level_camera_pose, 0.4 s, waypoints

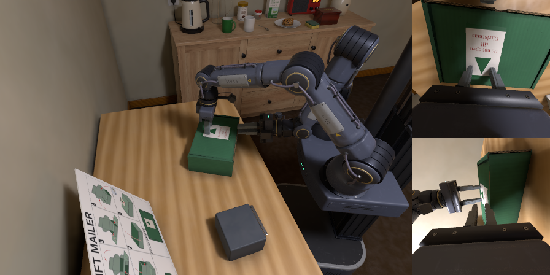R 129 649 744, -97 17 17, 17 98 -3, 16. L 3 659 765, 0 100 0, -18 0 -98, 40. Base. Camera 758, -1 68 73, 100 1 0
R532662436403517517517598497016 L501665441500600500482500402040 B500500500

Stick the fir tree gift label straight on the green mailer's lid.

R538656435403517517517598497016 L509664440500600500482500402040 B500500499
